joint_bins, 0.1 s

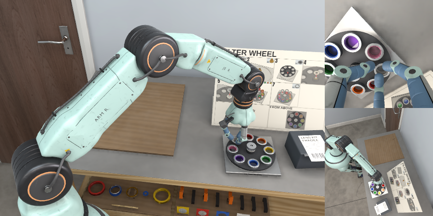R joints 58 46 75 8 56 -77, 305 -517 62, 0 1 -100, 97 25 0, 17, tips 0 -17 147, 14 8 147, -14 9 147. Torso joints 281. Base. Camera -483 -313 829, 78 5 -63, 5 -100 -2

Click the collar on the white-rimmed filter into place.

128 130 127 128 127 128 30 128 128 128 128 128 128 128 128 128 128 128 128 128
